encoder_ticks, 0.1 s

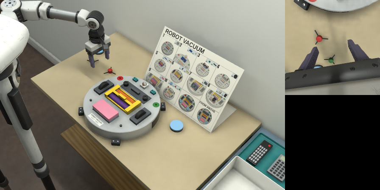R joints -34 99 89 116 81 87 32, 643 -181 906, 0 0 -100, -92 40 0, 78. Torso joints 604. Base. Camera -394 -817 1906, 65 26 -72, 37 -93 0
1661,3179,3062,3363,2971,3035,2416,78,604,0,0,2048

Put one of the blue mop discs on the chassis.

1641,3166,3081,3290,2989,3033,2510,78,604,0,0,2048
